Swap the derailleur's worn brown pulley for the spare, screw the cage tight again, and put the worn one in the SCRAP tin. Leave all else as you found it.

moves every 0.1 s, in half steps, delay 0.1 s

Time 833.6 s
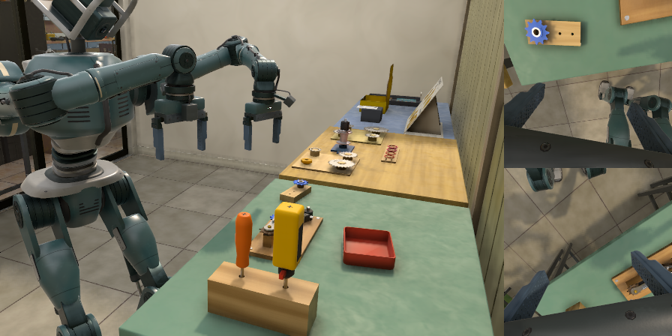C518 R461577498500600500570500571110e400539457 L511588563501600500430500429110e489525635

hold
R493498492500506500500e494492494
R485496479500516500494e475478482
R473494464500526500500e462476473
R467494454500534500491
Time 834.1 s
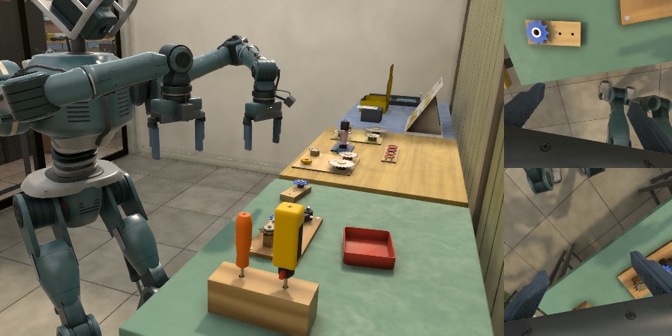C518 R457577493500600500578501563104e395536453 L511588563500600500430500429110e489525635

R464492450500538500500
R464492450500538500496e450482469
R463492450500536500500e446474472
R463492450500536500497e446482474
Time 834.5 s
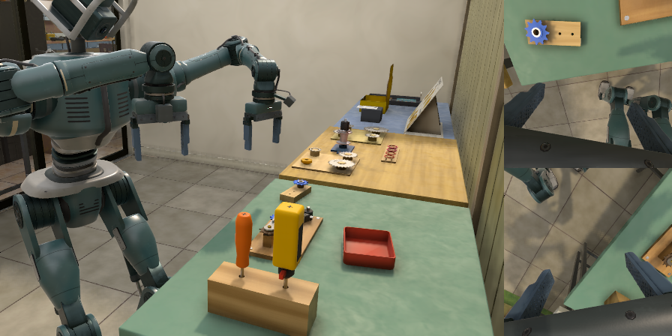C518 R449575482500600500592500538095e384532447 L511588563500600500430500429110e489525635

R464492450500538500500
R464492450500538502496
R464492448500538502500
R463492450500538500496
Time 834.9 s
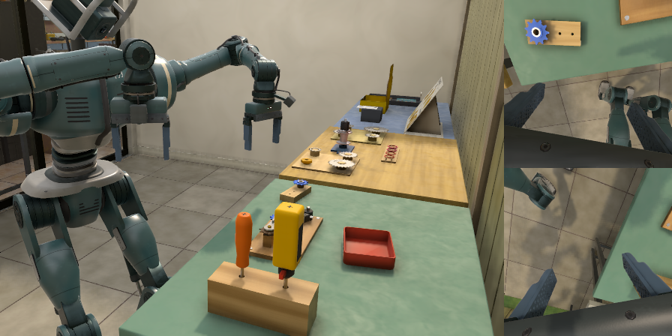C518 R441573471500600500599500510088e374532442 L511588563500600500430500429110e489525635

R463492450500536500500
R464492450500536500496
R464492450500538500500
R464492450500538500496
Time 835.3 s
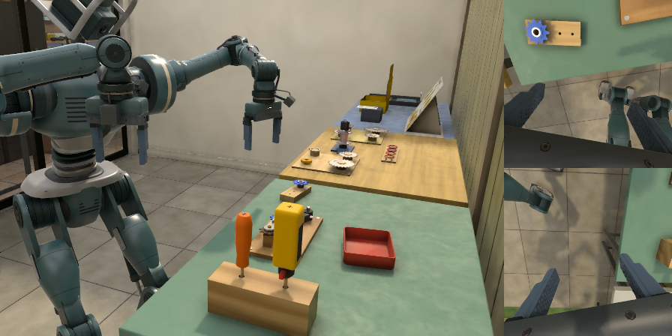C518 R433571460500600500598500481080e363532438 L511588563500600500430500429110e489525635

R464492450500536500500
R464492448500536500496
R462492448500538500500
R463492450500538500496
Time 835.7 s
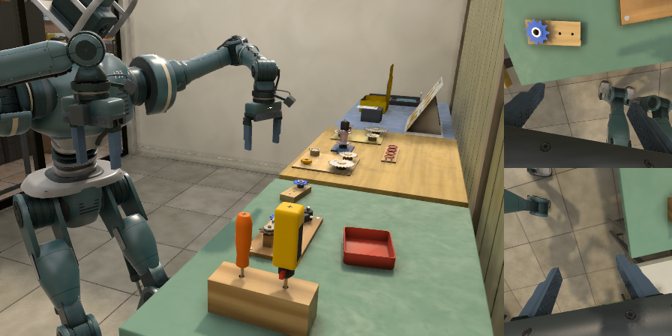C518 R425570449500600500589500454072e353533437 L511588563500600500430500429110e489525635

R464492450500538500500
R466492450500536500500
R469492456500532500500e468492502
R473494464500526502500e474494502
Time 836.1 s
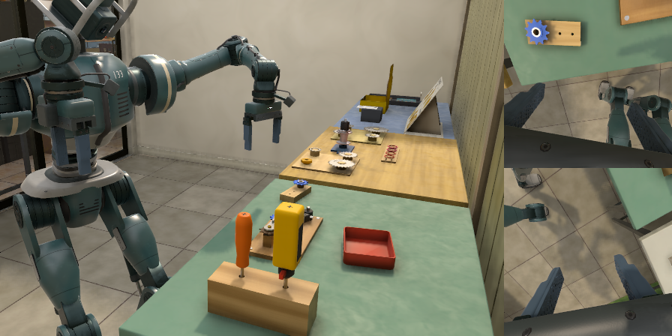C518 R417568438500600500573500432068e345532437 L511588563500600500430500429110e489525635

R482496477500518500500
R493500490500508500497
hold
hold
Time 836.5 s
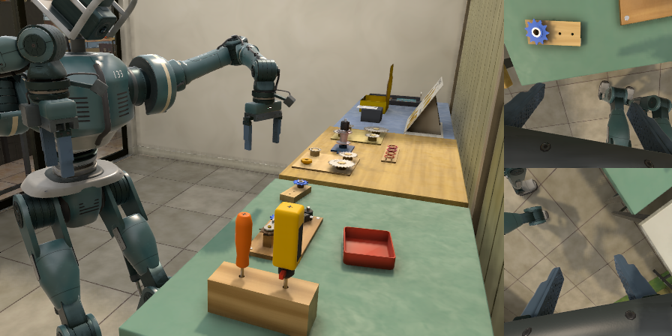C518 R415567435500600500567500426065e342532437 L511588563501600500430500429110e489525635

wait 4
L500500502
L502498502498500500500
L502498504496500500500e495502508
L502498506496498498500e493500511
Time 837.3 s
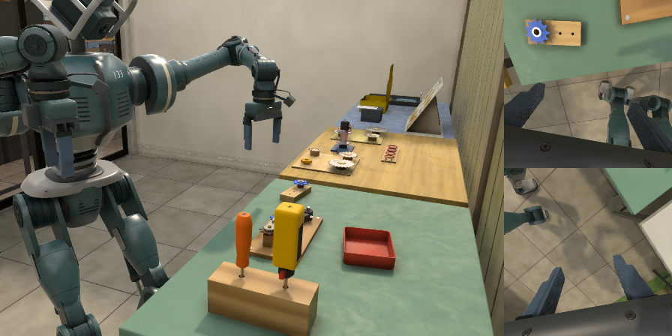C518 R415567435500600500568500426065e343532437 L511588564500600499430500429110e488525636

L502496506496498498500e493504513
L504496506494500498500e491506515
R500500500 L504498506492500499500e491510515
L502498504492500499500e489508519
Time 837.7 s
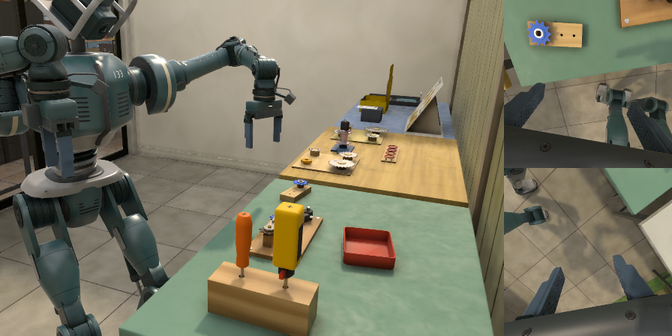C518 R415567435500600500568500426065e343533437 L512587565502600495430497428110e486527639

L502498504492500501500e491510517
L502498504490500501500e489514519
L502498502488500499500e489518519
L500498498488500499500e489516519
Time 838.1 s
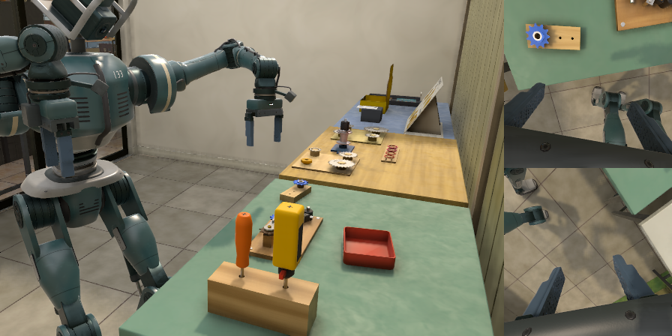C518 R415567435500600500568500426065e343533437 L513587566502599488430492429110e484530643

L498500494486502499500e491520517
L497500490486504499500
L497500486484506499500
L495500482484506501500e495530514
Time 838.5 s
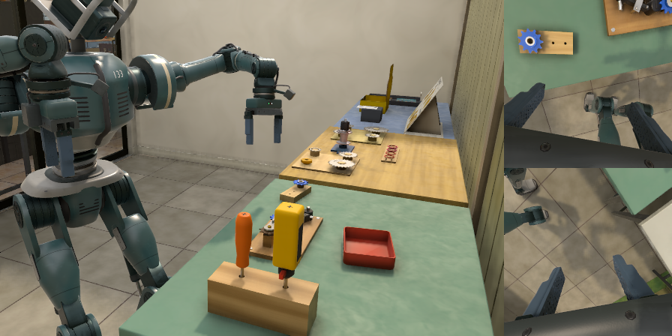C518 R415567435500600500568500426065e343532437 L512587564502597477429485431110e482535647

L491498479484508501500e500534506
L490498473484510499500e502532504
L488496469482512497500e502528502
L486494465482512497500e504530502
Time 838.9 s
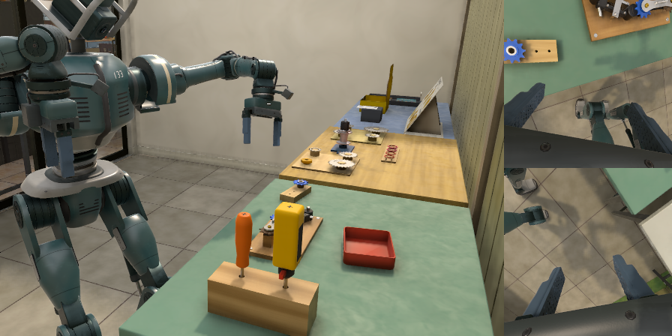C518 R415567435500600500568500426065e343532437 L510587559500594465424477439110e482542648

L485492461484514497500e510528493
L483490457484516497500e513524489
L479488455484516497500
L477486453484516495500
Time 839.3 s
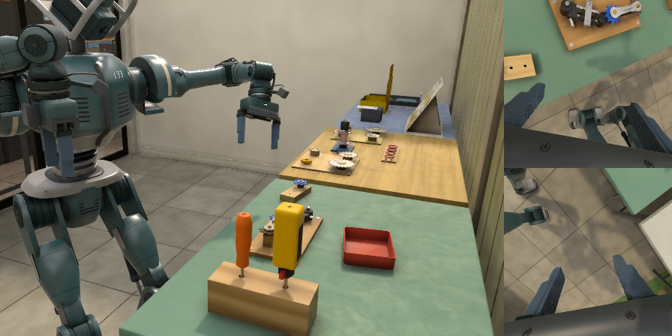C518 R415567435500600500568500426065e343533437 L507585550498588453418472451110e484547646

L477484453485518493500e517520483
Re498496502 L477482453487520493500e517508481
Re498498502 L475480454487520493500e517502479
L470476450485522491500e520502477
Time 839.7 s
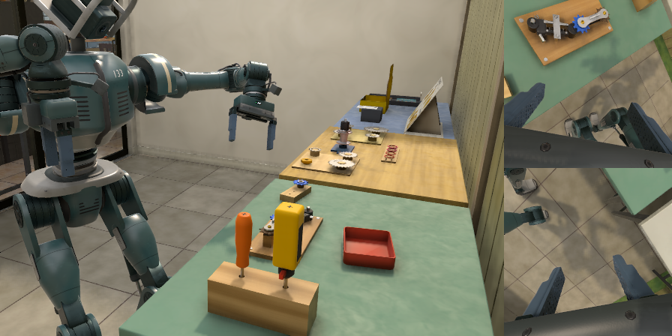C518 R415567435500600500568500426065e342532437 L502582541495583445411471464110e488550642

Re500498502 L468472450487524489500e520496473
L473476460491520489500e518494477
Re500500500 L476478466491518489500e515490479
L474480468493516488500e511488479
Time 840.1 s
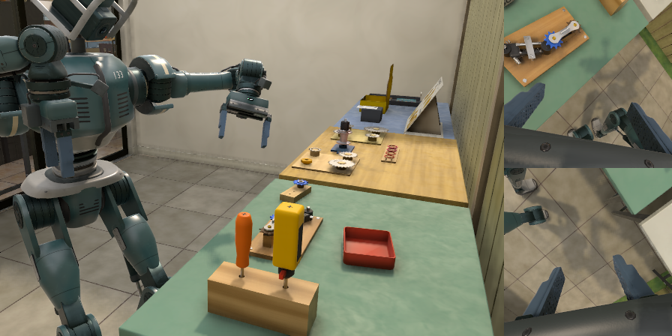C518 R415567435500600500568500426065e342532437 L496577531492579439405476482110e492549637

Re502500500 L476480472493516488500e513484481
L478482475495516488500e509482483
L481482479495514488500e507480483
L483486481497512488500e507480487
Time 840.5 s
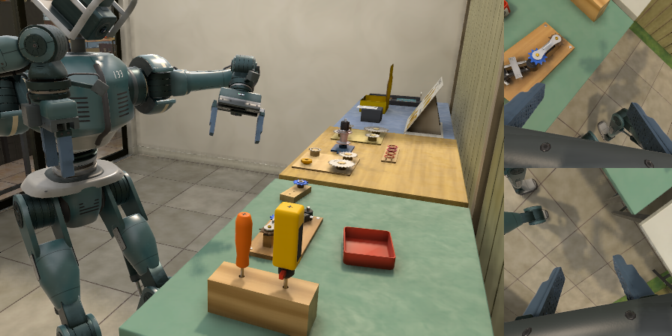C518 R415567435500600500568500426065e342532437 L491572525492577437401485495110e494545633

L485486485497510488500e505480486
L485488487497510490500e505484486
L487490489499510492500e503482492
L491490491499508492500
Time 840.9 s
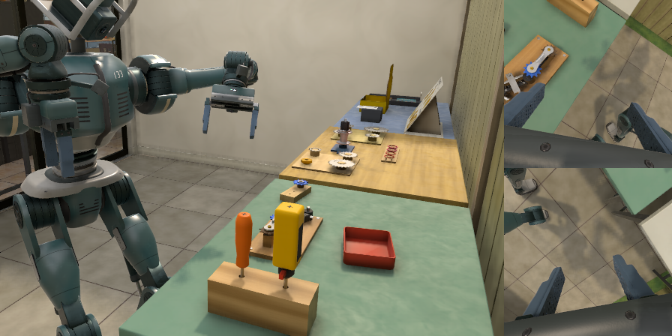C518 R415567435500600500568500426065e342532437 L487569522493577436400493503110e495541630

L493490492499506492500
L494494494500506494500e502488496
L496496496500504494500
L496496496
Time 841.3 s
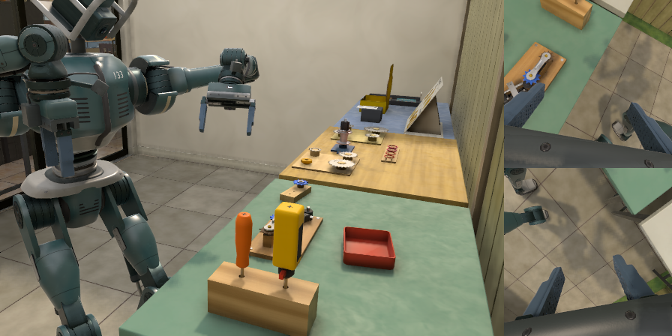C518 R415567435500600500568500426065e342532437 L486568520494577436400498508110e496539628

L498498498500502498500
hold
hold
hold
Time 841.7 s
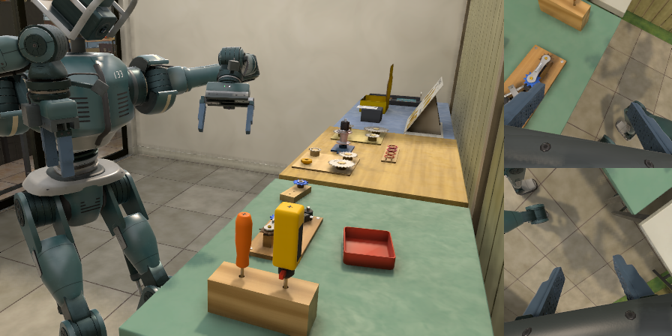C518 R415567435500600500568500426065e342532437 L485567520494577436400500509110e496538628

B505499505
B516497514
L502500498 B528495525
B539493534
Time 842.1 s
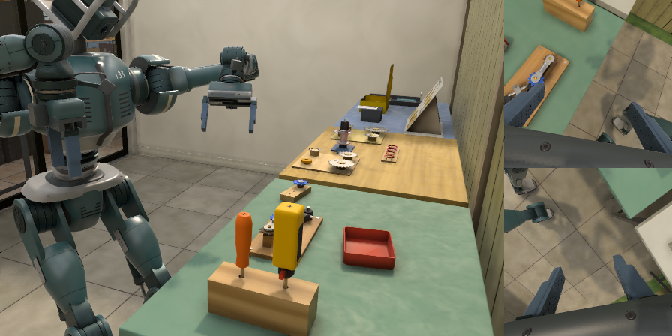C518 R424567432500600500570500429065e351532430 L490567519497577436400500505110e497538628

B549492542
B556492548
B561491553
B563491555
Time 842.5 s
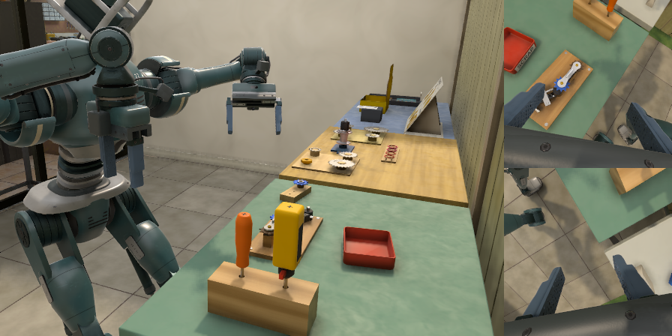C518 R457567421500600500580500440065e385532409 L511567516506577436400500490110e501538625

B562491555
B560491553
B555492549
B548493542
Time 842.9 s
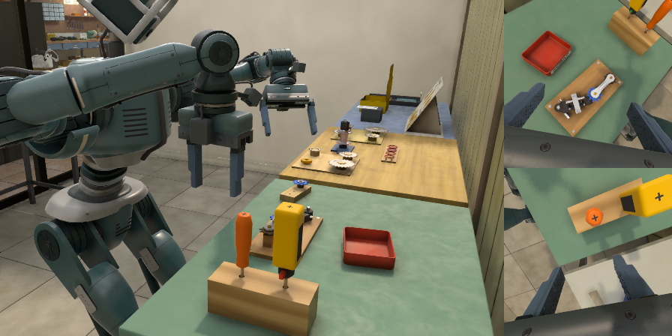C518 R496567414500600500589500454065e427532391 L533567517516577438403500474110e506538623

B539494534
B528495525
B516497515
hold
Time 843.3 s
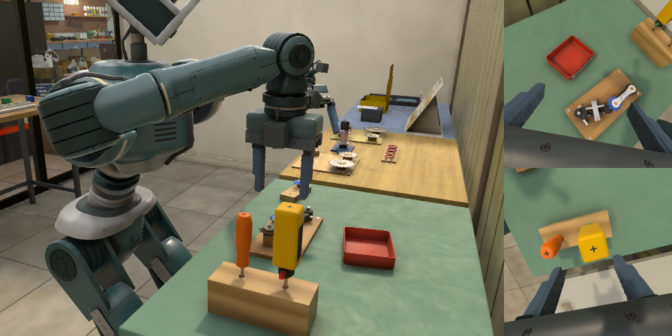C518 R516568414500600500592501461065e449532385 L545567519521577440406500467110e509538623

hold
hold
hold
hold
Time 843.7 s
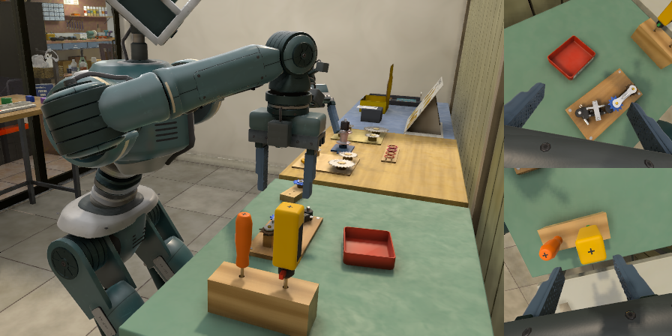C518 R515567414500600500592500461065e448532385 L544567520521577440406500467110e509538623

hold
R506520504
R513540507500498502500
R513556509
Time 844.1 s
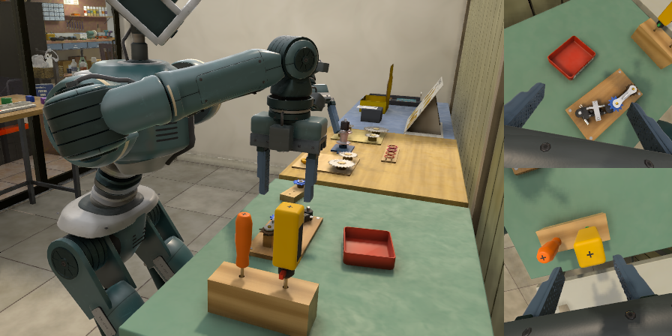C518 R517572415499600500592501462065e450533385 L544567520521577440406500467110e509538623

R508564505498498500500
R502570502
R500570500500500500500
R500560500
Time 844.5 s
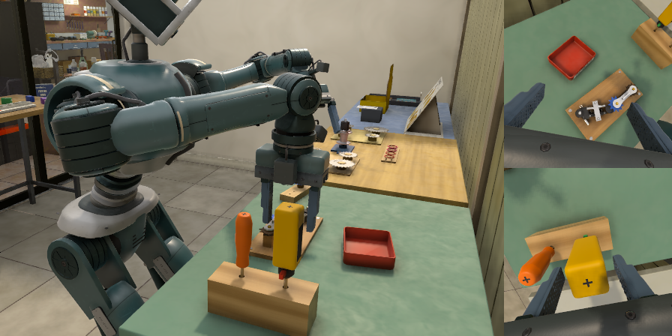C518 R518587415499600499593501462065e450539384 L544567520521577440406500467110e509538623

R500544500
R500522500
hold
R500500500
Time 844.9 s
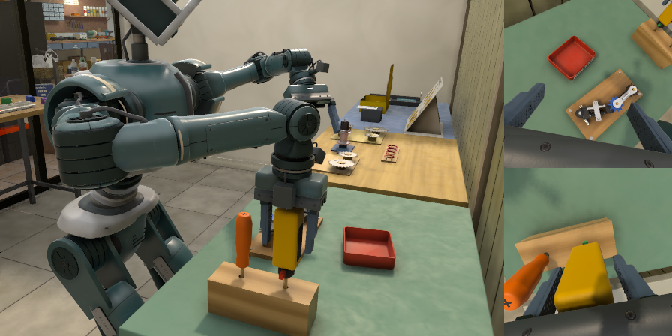C518 R518593415499600499593501462065e450542384 L544567520521577440406500467110e509538623

R500500500500500500460
R500500500500500500460
R500500500500500500460
R500500500500500500460
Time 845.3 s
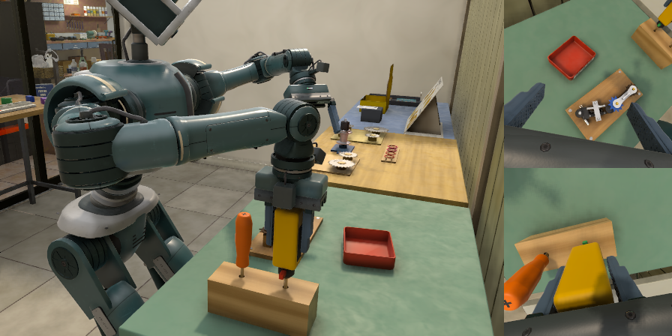C518 R518593415499600499593501462042e450542384 L544567520521577440406500467110e509538623

R500500500500500500460
R500500500500500500490
R500500500500500500490
R500500500500500500490
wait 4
R500470500
R500436500
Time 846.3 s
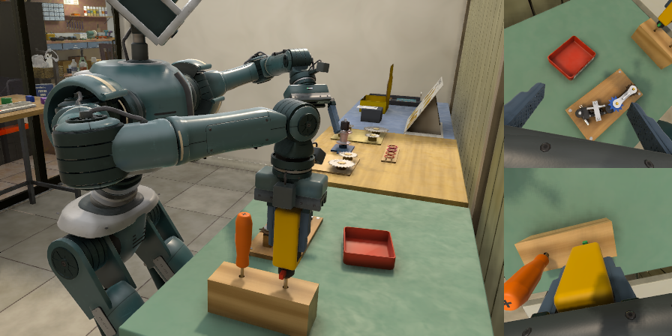C518 R518592415499600499593501462042e450541384 L544567520521577440406500467110e509538623

R502408502e505460508
R505398508500502500500e511452513
R517418541504510502500
R531450576510520503500
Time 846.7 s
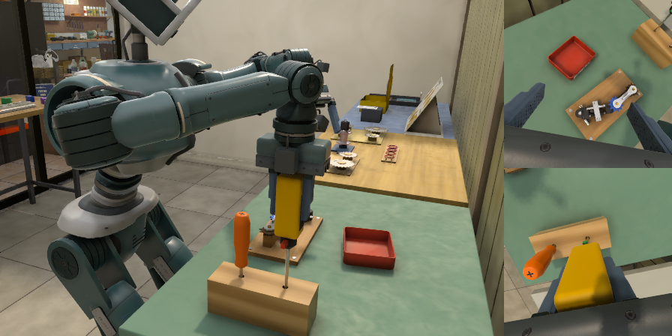C518 R518573417499600500592501461042e454532387 L544567520521577440406500467110e509538623

R541480595512526505500
R541498601513530507500
R541508603513530507500
R543510603513528507500
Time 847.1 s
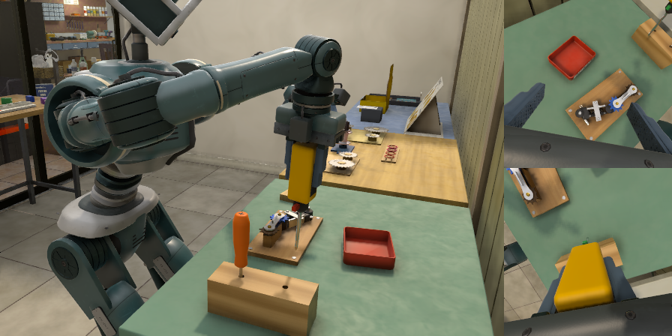C518 R527569438495599510582510443042e468531397 L544567520521577440406500467110e509538623

R543510603513528507500e560496556
R541508603511530509500
R541508601511530509500
R541510601511528509500
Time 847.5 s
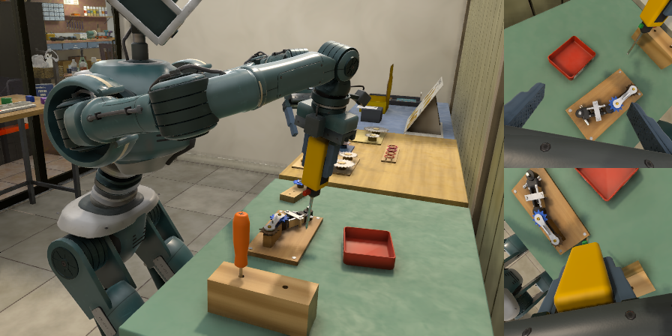C518 R537572461491598520566520428042e481531410 L544567520521577440406500467110e509538623

R543510601511528509500
R543508603511528511500 L502504498500500500484
R543508601511526513500 L509522485
R541510597511526511500 L518542473500500500471
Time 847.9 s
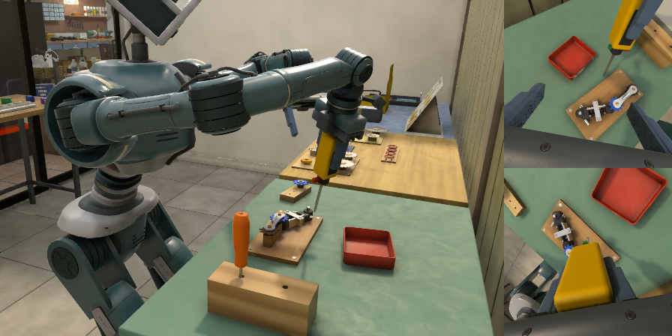C518 R546574484488595529547531418042e492533428 L545568519521577440406500467105e510538622

R536508584509522509500 L520550467500498500500
R526504564507518508500 L518546469
R514500535504510504500 L511528481
hold
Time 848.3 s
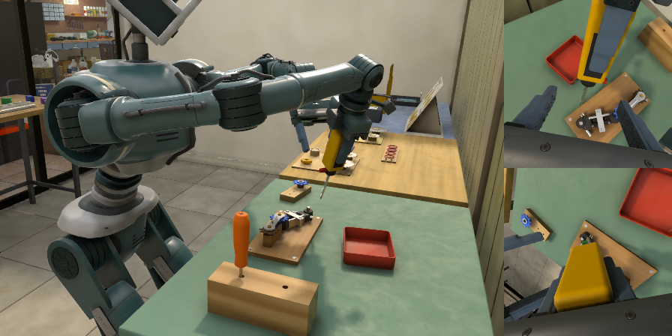C518 R553576501486592537532539414042e496535442 L549578512522577440406500466080e515539617

hold
hold
hold
hold
L507514487
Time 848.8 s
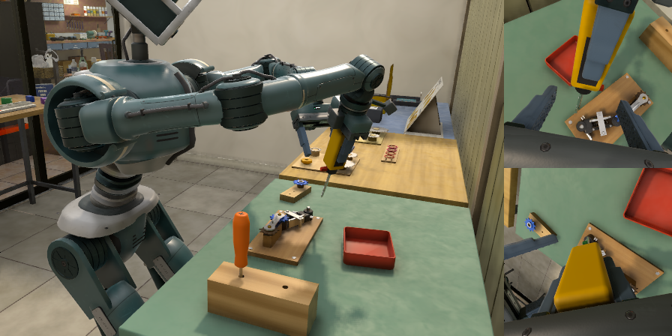C518 R553576501487592537532539414042e496535442 L549578512522577440406500466080e515539617

L516530473
L526542466
L532540470498500500500
L533528484
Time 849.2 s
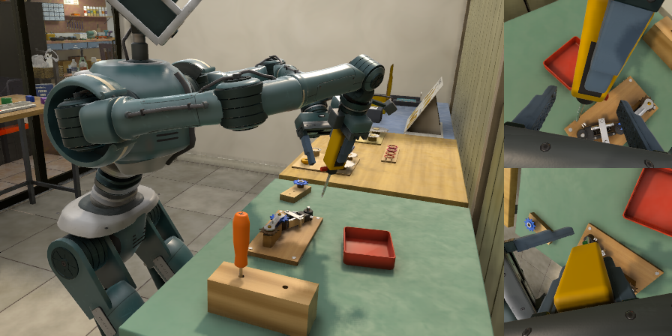C518 R553576501487592537532539414042e496535442 L553585507522577440406500466080e521541611

L532512500e507498489
L520502505
hold
hold
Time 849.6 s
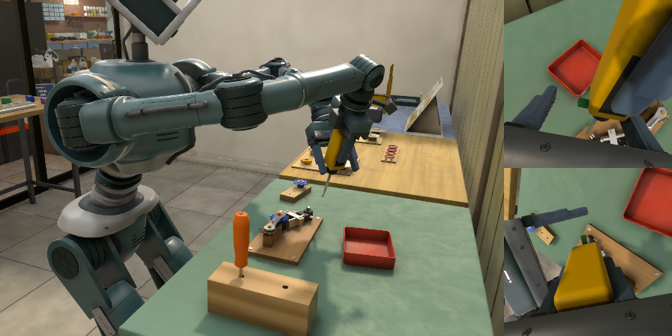C518 R553576501487592537532539413042e496535442 L558588506522576439406500466081e522541610

L484488505
L467474512
L462454527
R496498500 L465440543
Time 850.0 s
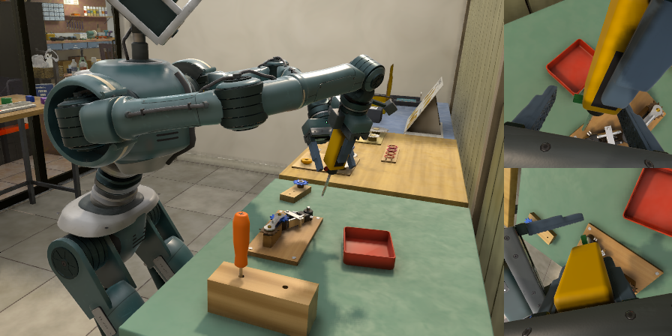C518 R553576501487592537532539414042e496535442 L554584508522576439406500466080e518540614

R476496500492500497500 L467436550
R450494497483500493500 L471440550
R425492495475498492500 L475450542
R411492494471498490500 L482462531
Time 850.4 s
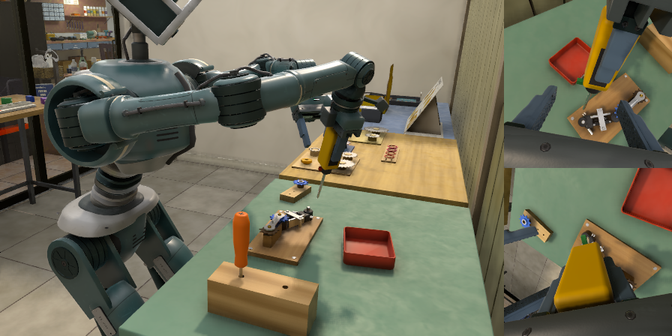C518 R546576500490595529533530411042e494531435 L547570518522576439406500466080e510539622

R405490494469498490500 L491480519
R409490494471498490500e475444488 L496494506
R423490495475498492500
R442492496481498493500
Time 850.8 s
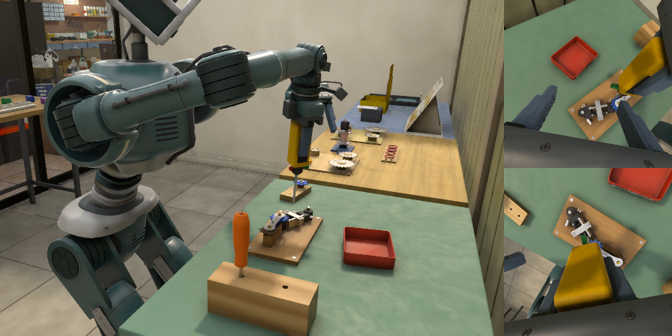C518 R526574500498600507536507407042e488519431 L545567522522576439406500466080e508540624

R470496498490498497500
R492498499496500500500
R500498500
hold
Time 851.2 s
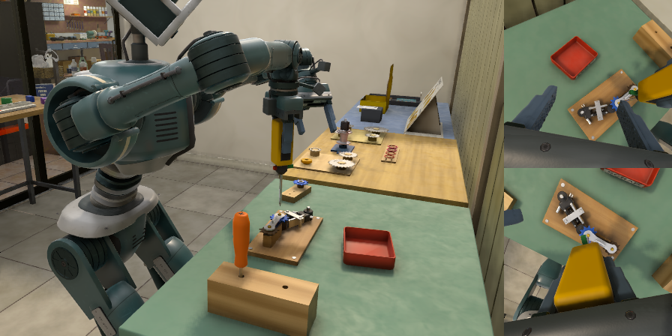C518 R520573499500600500537500407042e487517431 L545567521522576439406500466080e508540624

hold
hold
R500496502
hold
hold
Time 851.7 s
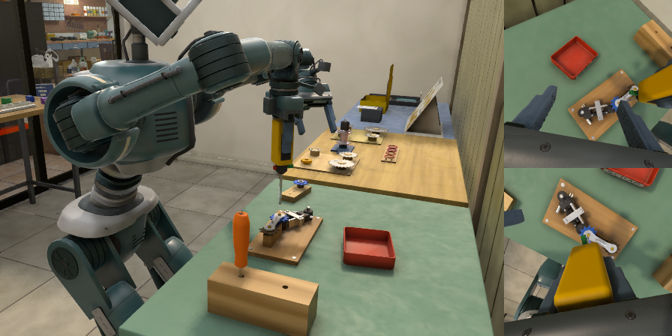C518 R520573499500600500537500407042e487517431 L545567522522576439406500466080e508540624

hold
R500512500
R500524498
R502524498
R500520500
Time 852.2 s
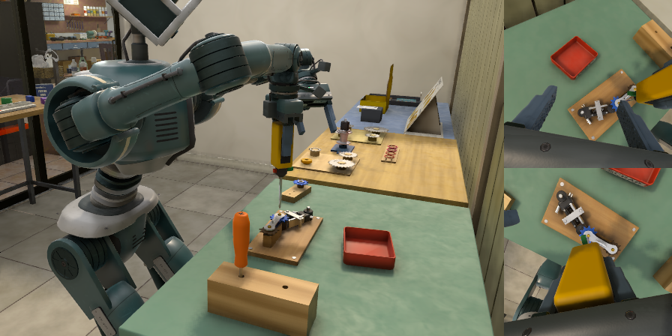C518 R520576499500600500537500407042e488519431 L545567521522576439406500466080e508540624

R498518500
R500516500
hold
hold
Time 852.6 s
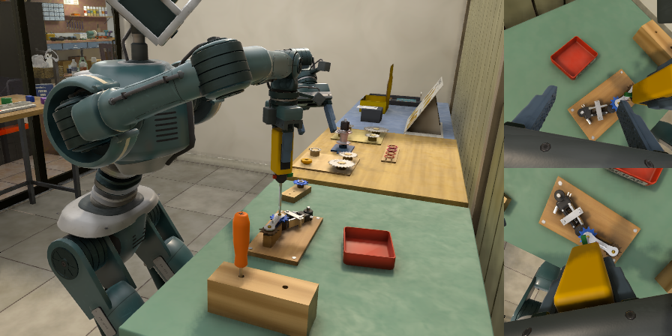C518 R520579499500600500537500407042e489520431 L545567521522576439406500466080e508540624

hold
R500514500 L502500500
hold
hold
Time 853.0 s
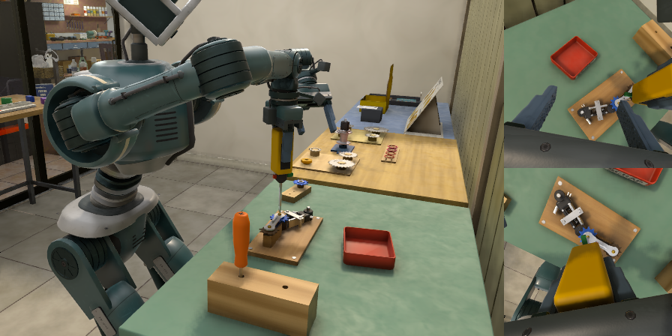C518 R520579499500600500537500407042e488520431 L545567522522576439406500466080e508540624

hold
R502516500
hold
hold
